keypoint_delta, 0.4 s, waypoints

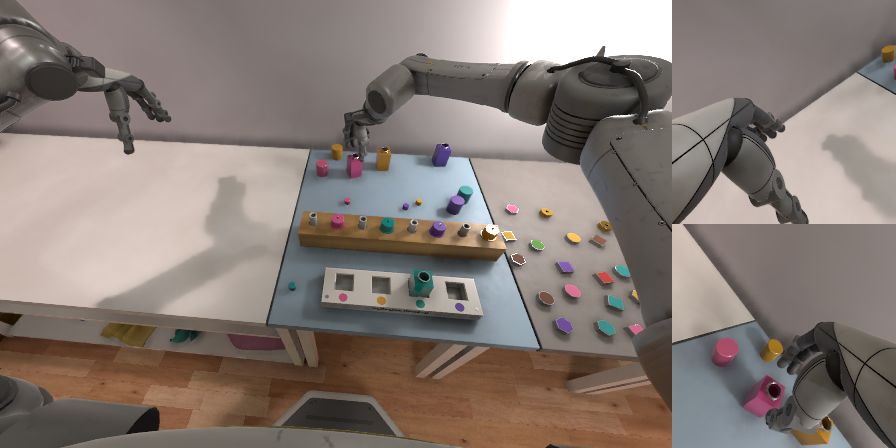R 57 449 649, 0 100 0, -33 0 94, 56, tips 13 15 134, 26 87 135, 7 87 135, -11 43 71. L -396 304 507, 0 100 0, -7 0 -100, 104, tips 9 10 133, 25 -112 135, 6 -113 135, -11 -113 131. Base. Camera 539, 0 77 64, 100 0 0

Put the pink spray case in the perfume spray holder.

R501534500494500514504500486t502508500i499491500m500491500r499500499 L500500500 B500500500
